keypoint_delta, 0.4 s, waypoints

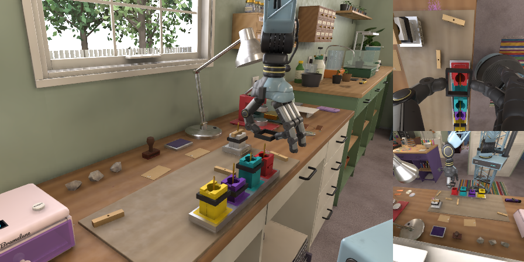R 215 275 789, -1 100 1, 75 1 -66, 48, tips 0 -37 159, 30 95 176, 0 35 161, -30 95 176. Camera 415, 0 32 95, 100 -1 0

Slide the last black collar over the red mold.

R489540482510501486493499510t500505499i500500500m500492498r500500500
